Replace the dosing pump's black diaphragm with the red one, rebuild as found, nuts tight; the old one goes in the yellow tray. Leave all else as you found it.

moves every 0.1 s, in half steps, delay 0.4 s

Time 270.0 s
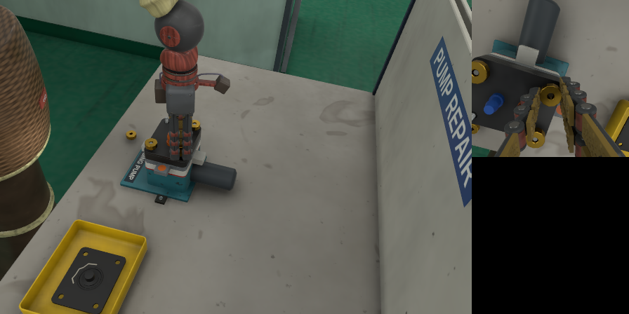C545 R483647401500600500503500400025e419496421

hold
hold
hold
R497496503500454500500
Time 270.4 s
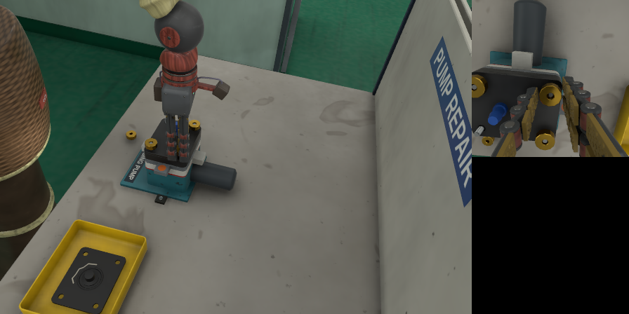C545 R482647401500600500492500400032e420496421

R497496503500408500500
R497496501500386500500
R497496501500386500500
R497496501500386500500
R497496501500384500500
R497496501501384498500
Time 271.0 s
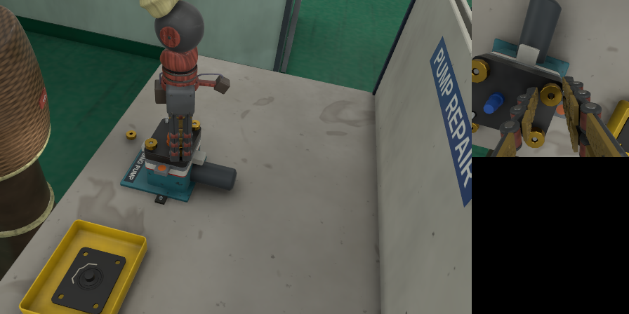C545 R482647401500600500533500406032e420496421

R499494502501386498500
R497494501500386500500
R497496501500384500500
R497496501500384500500
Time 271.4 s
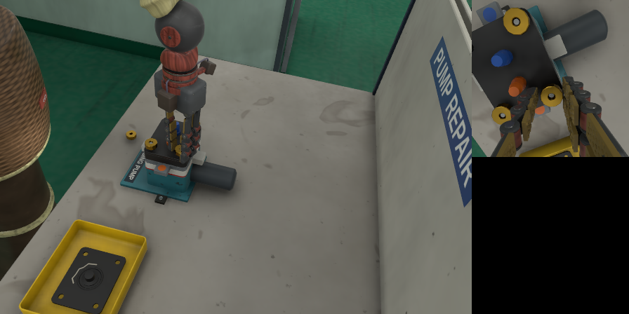C545 R482647401500600500592500461032e419496421

R499496502500386500500
R499496502498386499500
R497496501500384500500
R497496501500384500500
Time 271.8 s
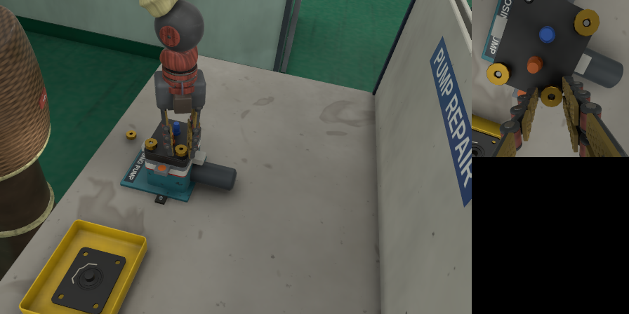C545 R482647401500600500591500542032e419496420

R499496502501386498500
R499496502501386498500
R497496501500384500500
R497496501498384499500
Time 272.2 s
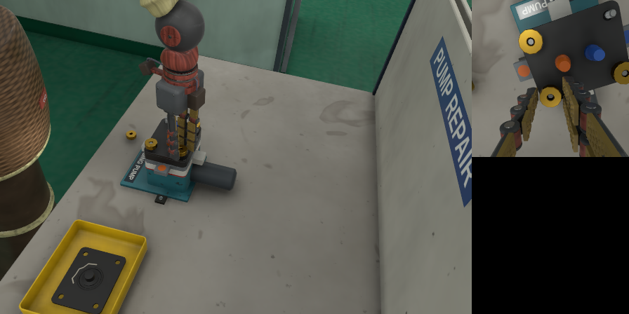C545 R483647401500600500530500595032e419496420

R497496501498386499500
R497494503500386500500
R499494504500384500500
R499496502500384500500
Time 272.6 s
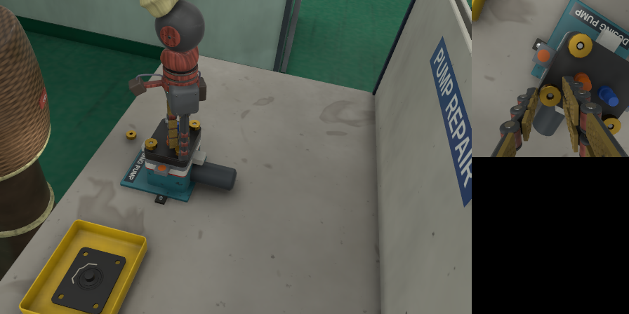C545 R483647401500600500459500591032e419496420

R497496501500386500500
R497496501501386498500
R497496501501386498487
R497496503500384500500
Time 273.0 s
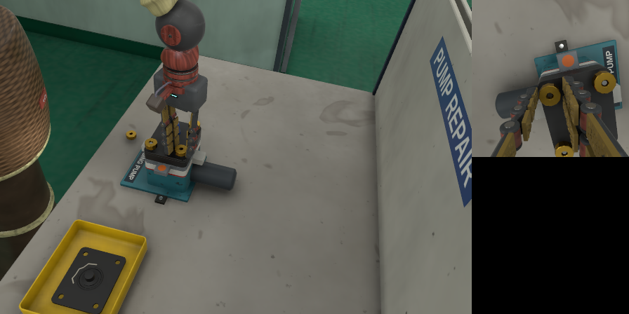C545 R483646401500600500402500521032e419496421

R497496503500392500500
R499496502500432500500
R497496501501474498500
Re513500501
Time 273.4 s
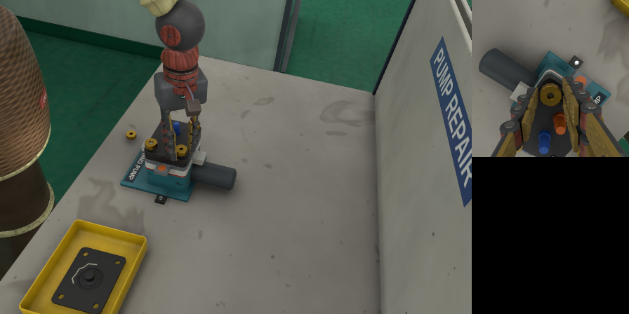C545 R483646401500600500413500451032e419496421

hold
hold
R497496503500500500493
hold
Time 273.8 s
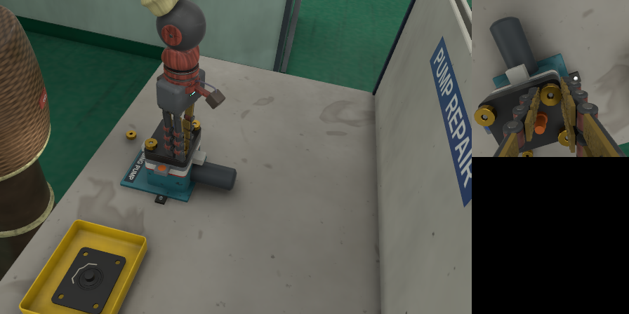C545 R483646401500600500449500414026e419496421

hold
R497496503499546502500
R497496503499592502500
R497496503500614500500
R497496503500616500500
